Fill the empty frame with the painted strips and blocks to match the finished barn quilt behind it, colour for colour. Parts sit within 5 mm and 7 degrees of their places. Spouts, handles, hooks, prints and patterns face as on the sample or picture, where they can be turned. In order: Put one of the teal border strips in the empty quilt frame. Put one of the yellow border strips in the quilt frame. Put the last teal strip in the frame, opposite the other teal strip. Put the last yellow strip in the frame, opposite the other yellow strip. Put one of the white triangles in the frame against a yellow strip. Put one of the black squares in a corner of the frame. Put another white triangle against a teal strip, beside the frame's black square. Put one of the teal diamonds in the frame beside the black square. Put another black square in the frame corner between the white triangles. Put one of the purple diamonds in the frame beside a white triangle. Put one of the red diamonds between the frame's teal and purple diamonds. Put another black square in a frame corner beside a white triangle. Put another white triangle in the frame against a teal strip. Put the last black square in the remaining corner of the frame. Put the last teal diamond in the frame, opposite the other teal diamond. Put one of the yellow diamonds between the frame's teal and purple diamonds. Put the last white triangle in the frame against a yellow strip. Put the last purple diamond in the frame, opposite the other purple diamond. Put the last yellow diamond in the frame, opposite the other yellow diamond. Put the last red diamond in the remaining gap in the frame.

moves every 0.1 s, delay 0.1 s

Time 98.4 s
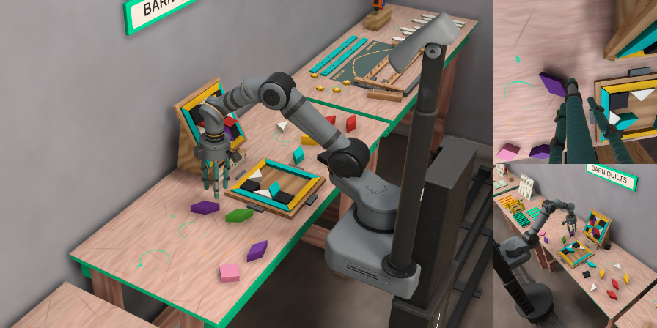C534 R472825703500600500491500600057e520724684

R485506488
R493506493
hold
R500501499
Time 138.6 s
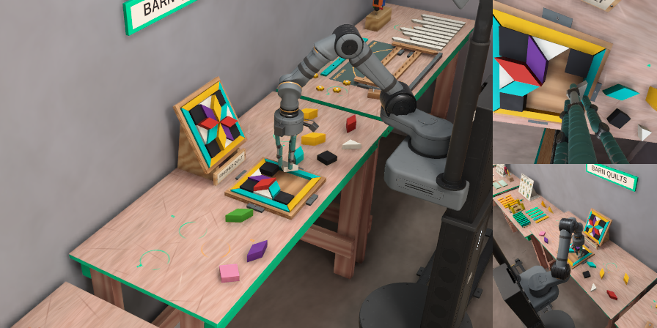C534 R535826746500600500453500588031e579712749

hold
hold
R500501500
R500503500500501500500
R500505500
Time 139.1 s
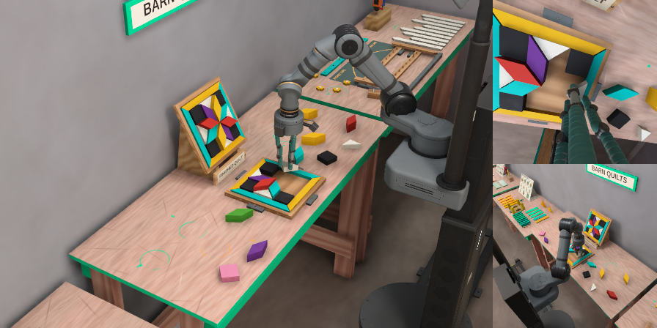C534 R535826746500600500453500588031e579713749

R500506500
R501505500
R501505500
R500505500
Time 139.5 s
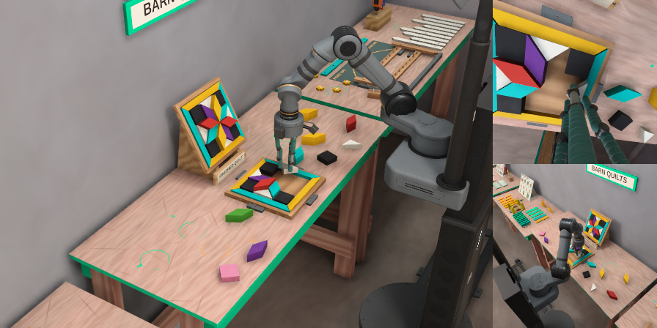C534 R536828746500600500453500588031e578714749

R500505500
R500505500
R500505501
R500505501
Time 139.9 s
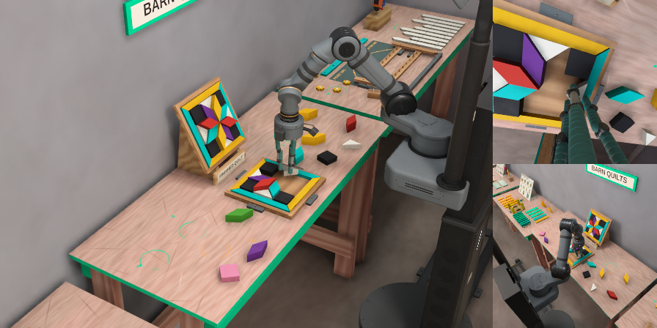C534 R536830746500600500453500588031e577715749

R500505501
R500504500
hold
hold
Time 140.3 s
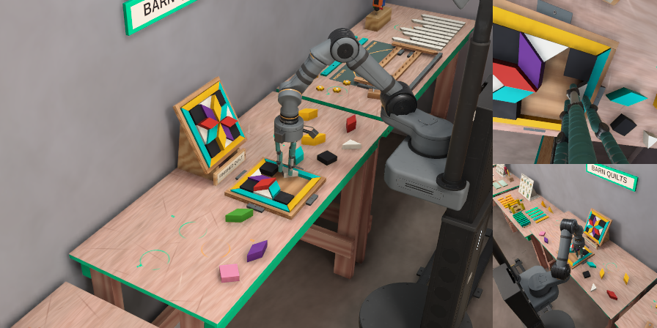C534 R536832746500600500453500588031e576716749

hold
R500500500500500500510
R500500500500500500508
hold
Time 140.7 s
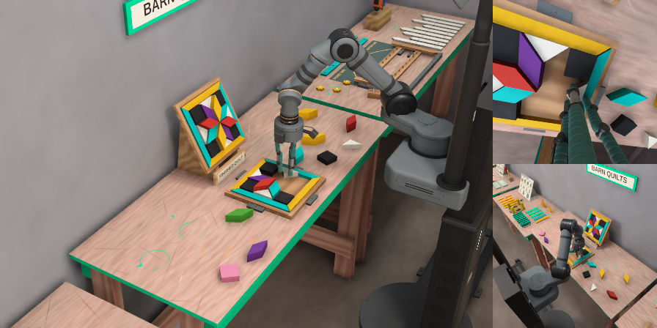C534 R536832746500600500453500588035e576716749

hold
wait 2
R500495500
R501490500
R505486503
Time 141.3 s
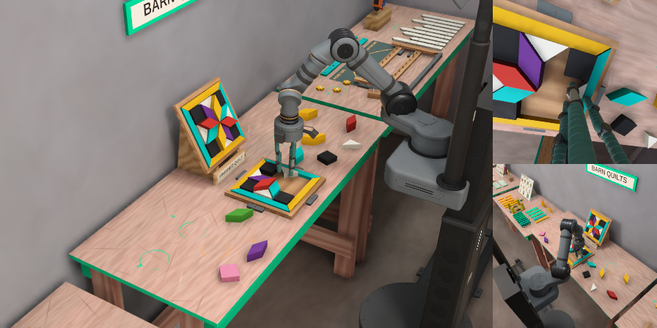C534 R536832746500600500453500588039e576715749

R512485507500498500500
R523487514500496500500
R533490520500495500539
R539494524500495500500
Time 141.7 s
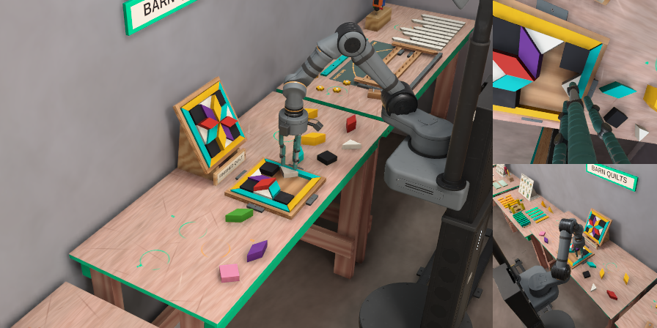C534 R541826749500600500451499587039e583710752

R543498525500495499500
R544500526500494499500
R543501526500494499500
R540502524500494499500
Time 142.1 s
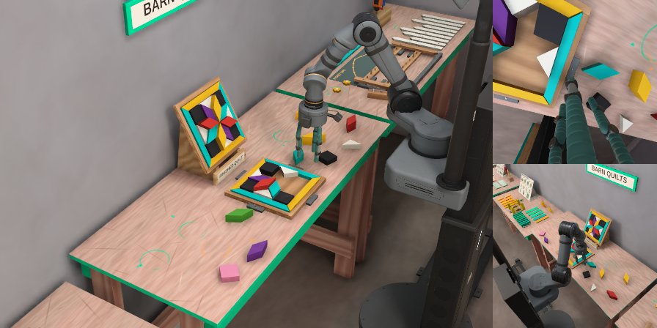C534 R559824760499600500444499583064e597705759

R536505521500495499500
R529508517500496499500
R521510513500497499500
R512510508
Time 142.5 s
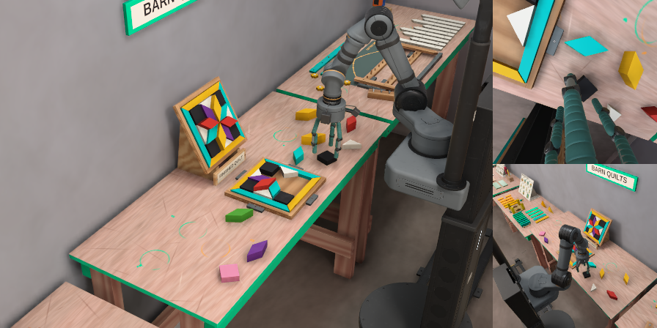C534 R574826769499600500437500578078e606703765

R505508503
R502505500
hold
hold
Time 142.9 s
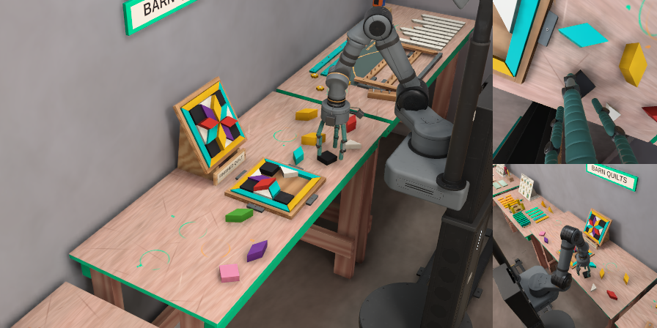C534 R578830771500600500436500577078e605704766

hold
R499504500500499500500
R498508500
R498510500
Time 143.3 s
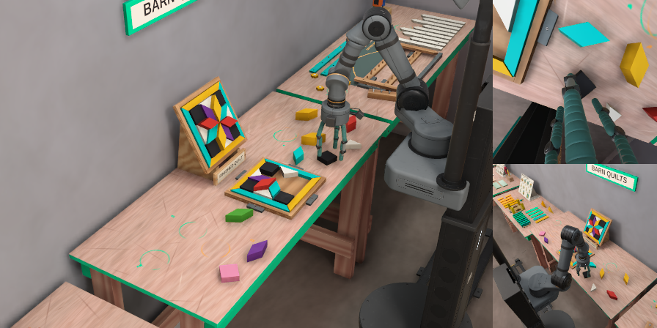C534 R578831771500600500436500577078e605704767

R499510500500500500480
R500507500
R501504500
hold
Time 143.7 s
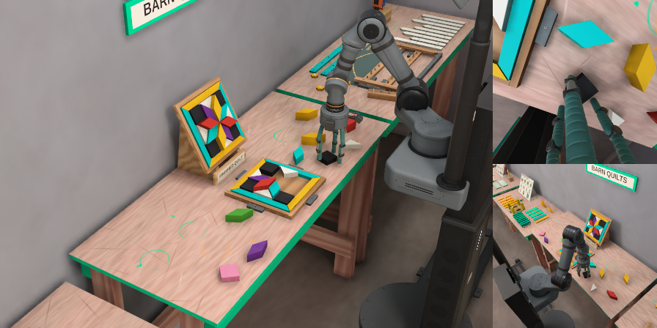C534 R577835771500600500436500577066e601707767

R500501500
hold
hold
R500495500500500500506
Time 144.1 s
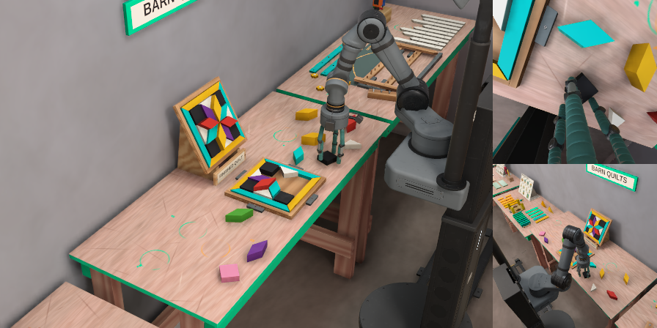C534 R577835771500600500436500577062e601707767

R500488500
R500479500
R499473498500499500500
R495475492500498500500
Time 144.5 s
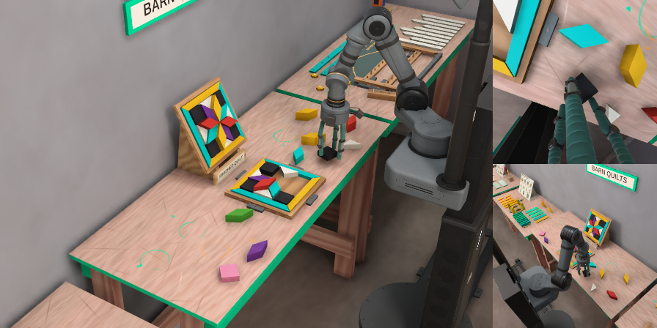C534 R577828771500600500436500576062e605704766

R489482484500496500500
R481489471500493499500
R474493461500490499500
R470497455500489500500
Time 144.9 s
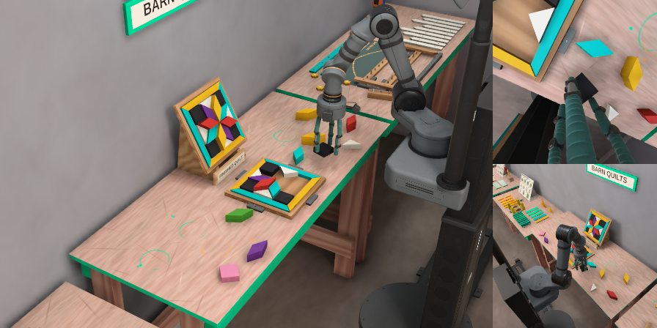C534 R571821762500600500430500571062e608700761

R470499454499489500500
R471501456499489500500
R472504459499490501500
R477507465500492501500
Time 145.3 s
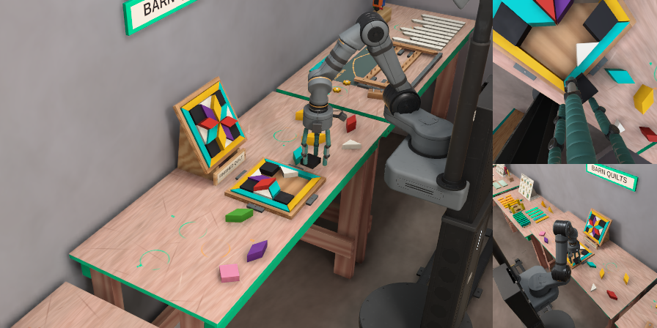C534 R559821743501600500419500559062e598702750

R483509474500494501500
R490509485499496501500
R496508493
R499505498
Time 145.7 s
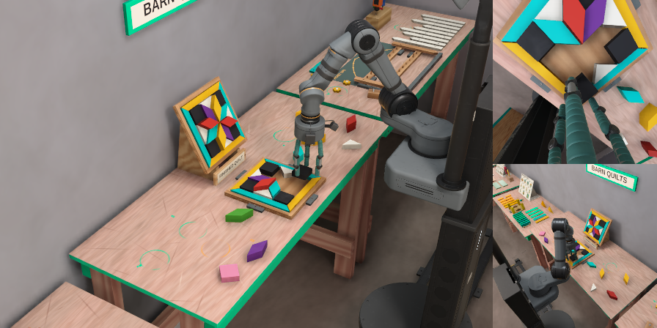C534 R552825733500600500415500552062e589706743

hold
hold
hold
R500501501500499500500
R500503501
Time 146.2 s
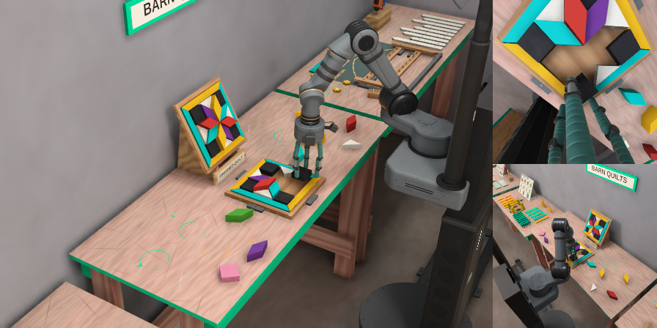C534 R552825733500600500415500552062e589706743

R500505500
R501506500
R500505500
R500505500
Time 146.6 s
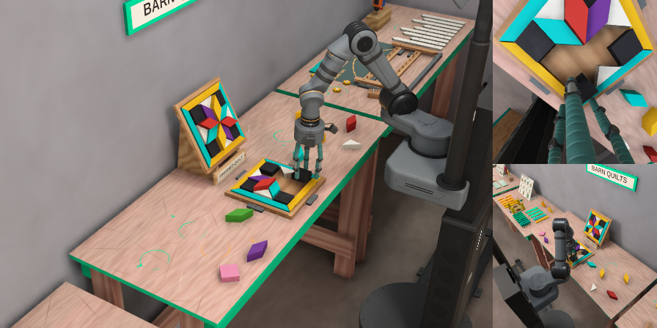C534 R552827733500600500414500551062e587707743

R500506500
R500506500
R501505500
R501505500
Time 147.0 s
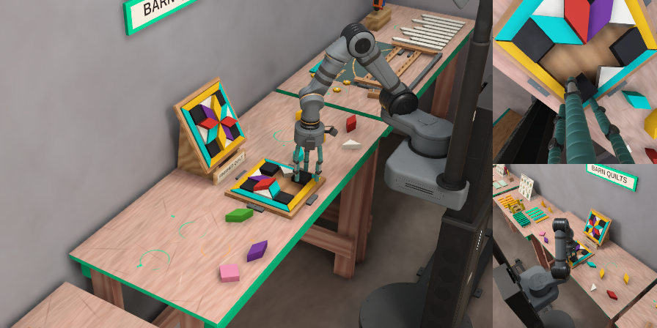C534 R552830733500600500414500551062e586708742

R501505500e500504501
R501505500
R501504501
hold
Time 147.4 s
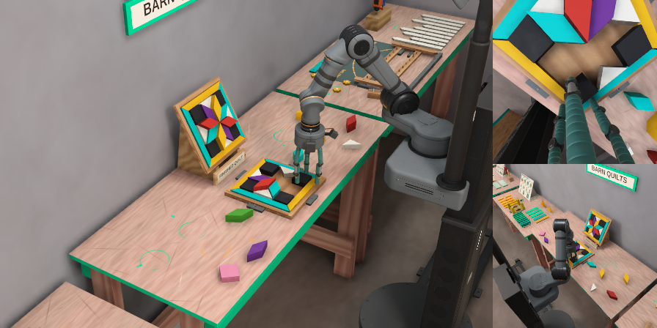C534 R552832733500600500414500551062e585710742

hold
R500501500500500500510
R500500500500500500507
hold
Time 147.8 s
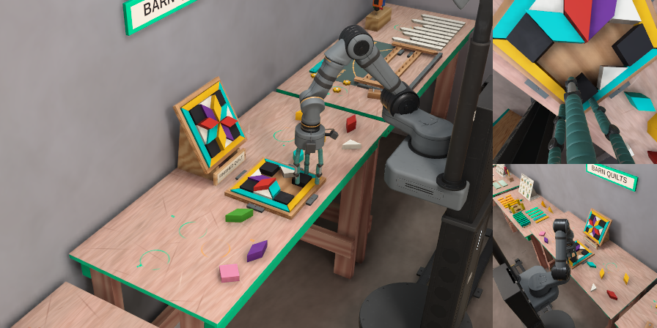C534 R553833733500600500414500551063e585710742

hold
hold
hold
R500495500
R500489501
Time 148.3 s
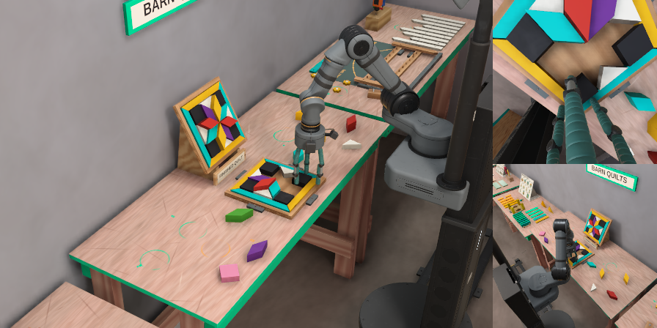C534 R553832733500600500414500551069e585710742

R499485507500499500500
R498484516500497500500
R496488531500494499500
R494492544500491499488
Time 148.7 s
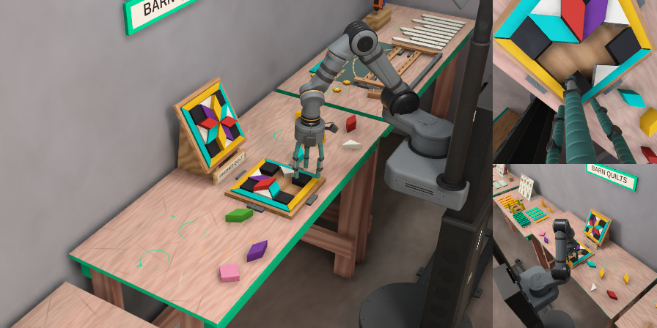C534 R552827736500600500413500549069e589707745

R493496551500490500500
R493499553501490501500
R494501552501490500500
R494502549501490500500
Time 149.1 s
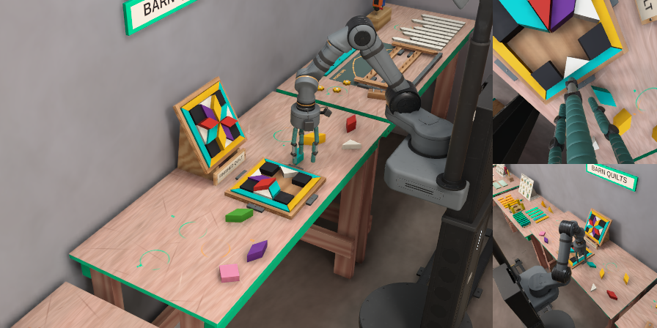C534 R550824757500600500407500537057e590708757

R495503541501492500500
R496505532501494500500
R497506519500496501500
R498506510500498501500
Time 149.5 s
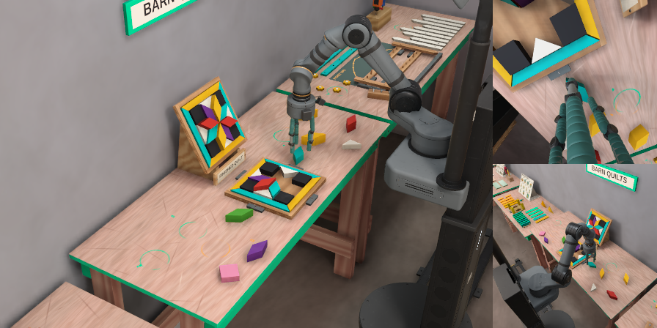C534 R548826775501600500403501525057e589711767

hold
R500501501501500500500
hold
hold
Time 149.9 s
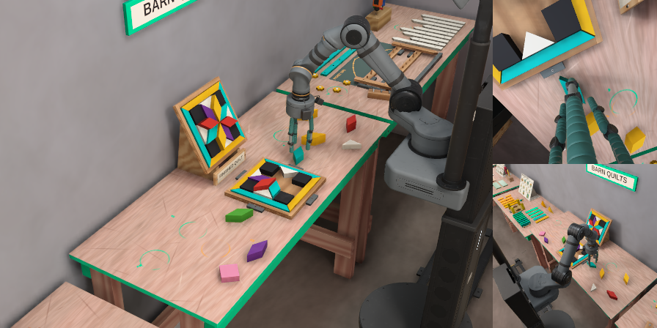C534 R547827778500600500403500523057e588713769

R500504499
R500508498
R500511498
R500512499500500500483
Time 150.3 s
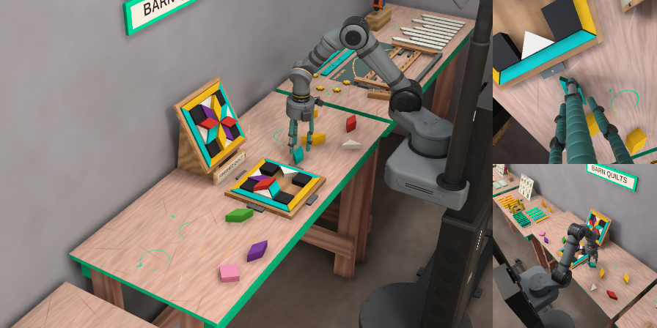C534 R547829777500600500403500523057e587713768

R500508500
R500504500
hold
hold
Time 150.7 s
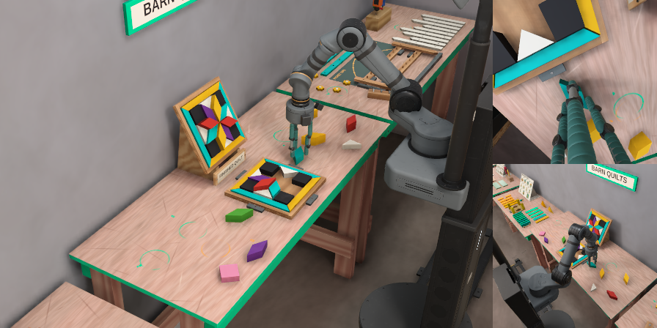C534 R547833777500600500403500523045e586715769

R500495500
R500488500500500500494
R500476500
R499468500
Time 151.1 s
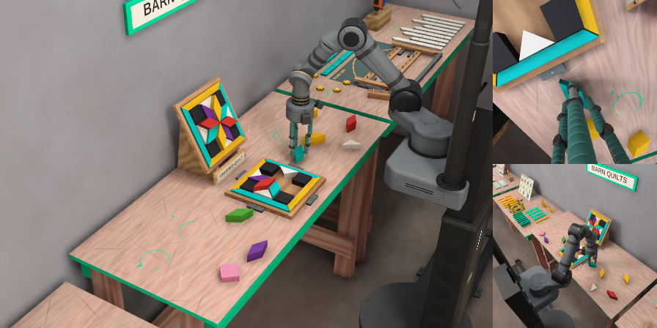C534 R547830777500600500403500523044e587714768

R498469497
R496475492500499500500
R489482481500498500500
R482488469500498499500
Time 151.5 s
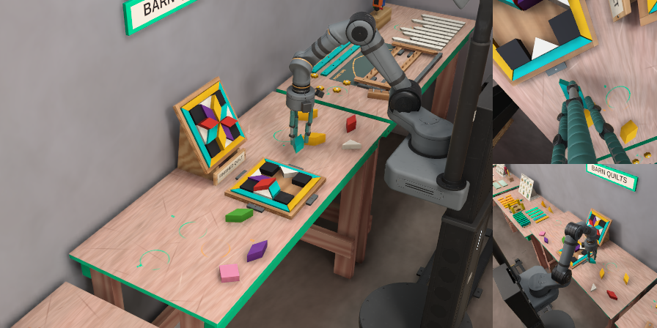C534 R546818776500600500403500523044e592708766

R476494459500497499500
R473498454500496500500
R474501454500496500500
R476503457500497501500
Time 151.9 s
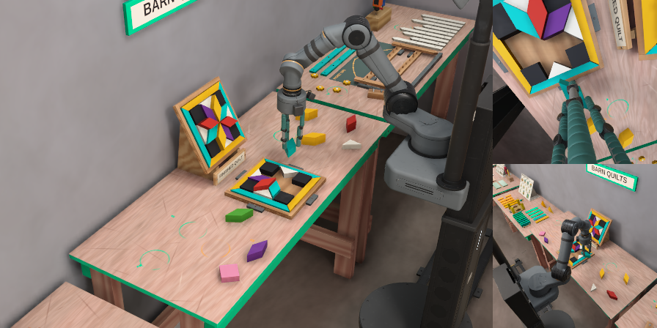C534 R537814760501600500402500519044e586709757

R480507465499498501500
R485509474499498501500
R490510485
R495509493500499500500
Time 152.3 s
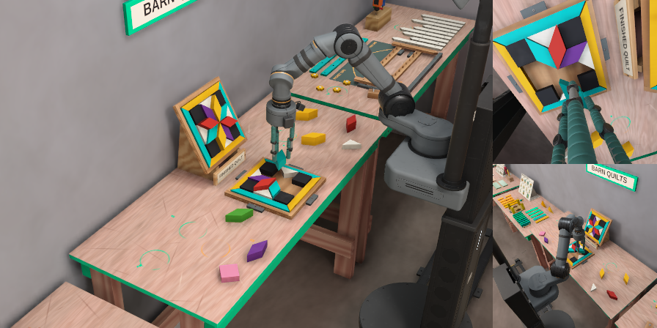C534 R528817744500600500401500515044e578712748

hold
R500501500
hold
hold
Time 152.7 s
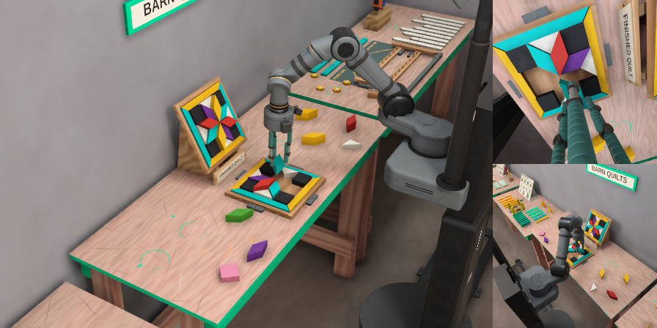C534 R527819742500600500401500514044e576713746

hold
R500502500
R500504500
R500506500
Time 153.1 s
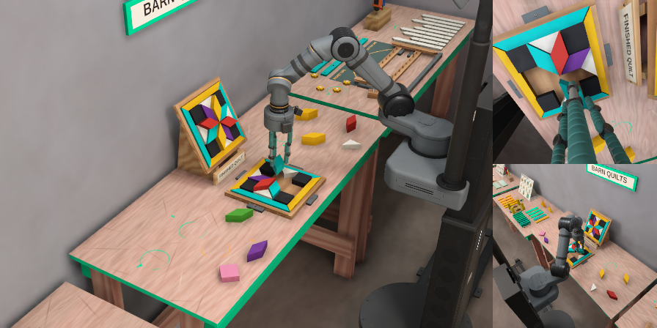C534 R527820742500600500401500514044e576714746

R500506501
R500505501
R500505500
R500505500
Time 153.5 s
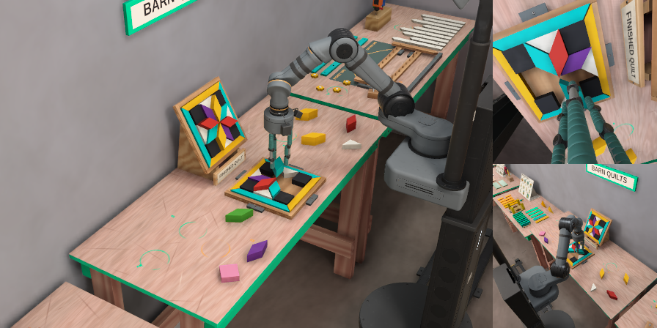C534 R527822742500600500401500514044e575715747

R500505500
R500505500
R500505500
R500505500
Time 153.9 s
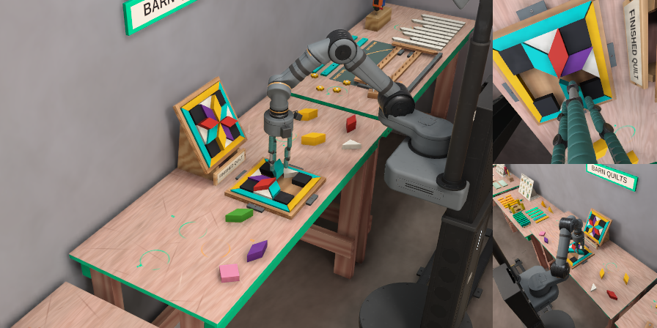C534 R527824742500600500401500514044e574716746

R500505500
R501505500
R501505500
R500505500
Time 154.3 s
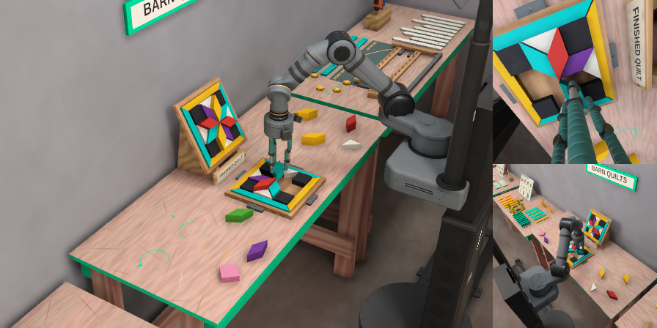C534 R527827742500600500401500514044e573717746

R500505501
R500505501
R500505500
R500505500
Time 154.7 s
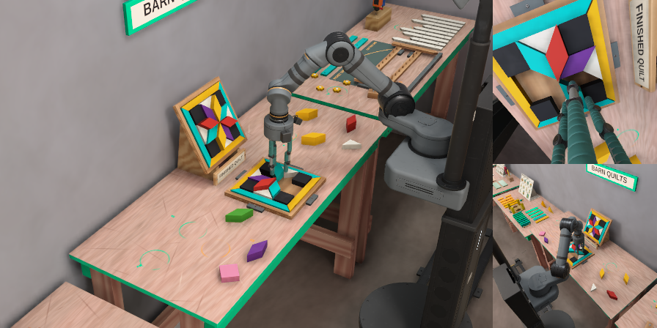C534 R527829743500600500401500514044e572718747

R500505500
hold
R500501500
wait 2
R500501500500500500510
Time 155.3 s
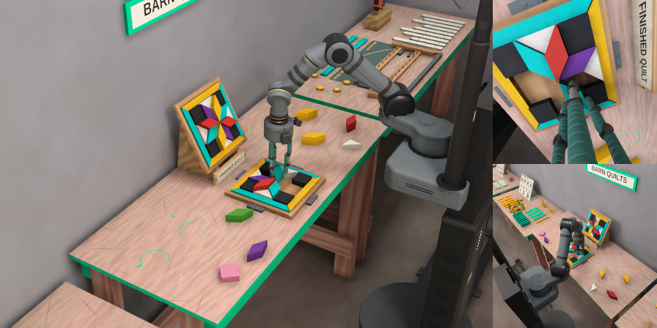C534 R527830743500600500401500514044e571719747

R500501500500500500509
hold
hold
hold
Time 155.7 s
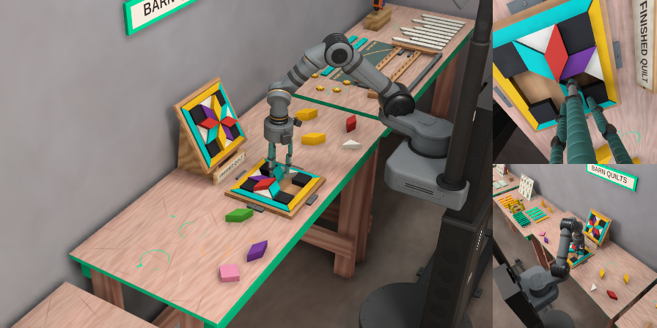C534 R527831743500600500401500514053e571719746

hold
R500494500
R500487501
R502481505
R504479512500501500500
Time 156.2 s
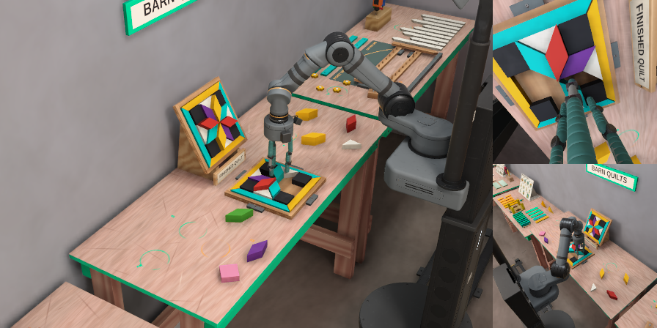C534 R527828743500600500401500514053e573717747

R508483527
R512489540499501500504
R514495548499501500500
R516498552500501500500
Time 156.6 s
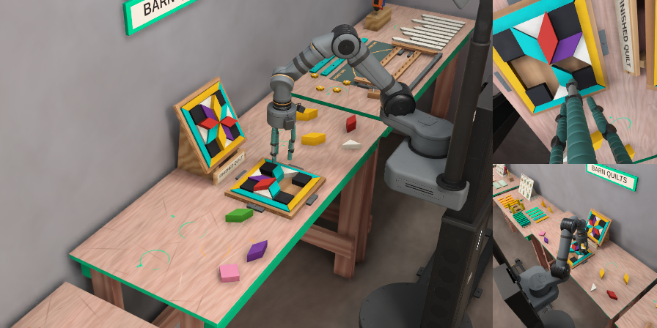C534 R530821753500600500401500515053e578713753

R516500553501501500500
R516500553
R516500553500501500500
R516500554500502500500
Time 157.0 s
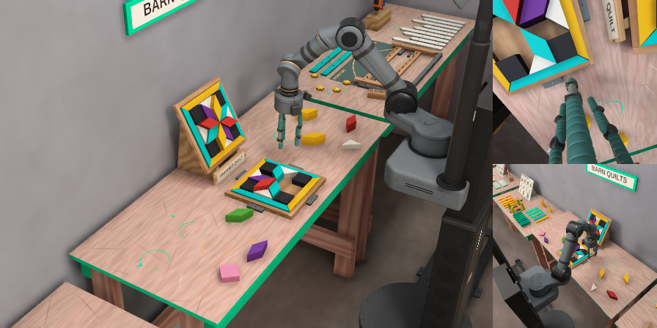C534 R537820776500600500401500516057e584712766

R516500554
R516500553501501500500
R516500553
R516501553501502500500
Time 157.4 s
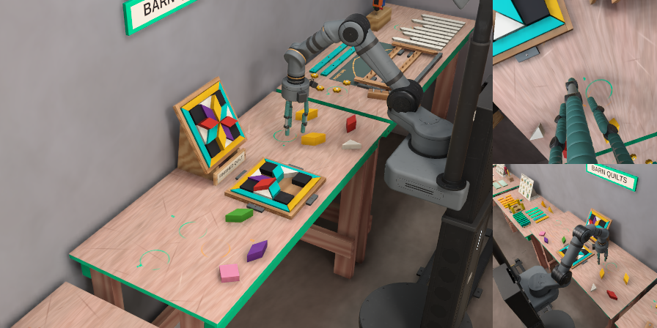C534 R544820799500600500402500518057e589714779

R516501553
R516500554500501500500
R516500553500501500500
R516501553501502500500
